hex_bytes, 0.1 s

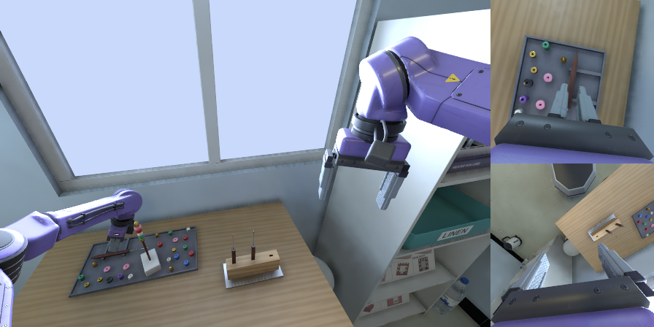R 202 249 301, 0 100 0, -97 0 25, 94. L -474 634 487, -42 90 -10, -23 0 97, 20. Base. Camera 698, 0 51 86, 100 0 0

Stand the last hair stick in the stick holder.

8008008008008008000007F17F985C800800800C9F800800800
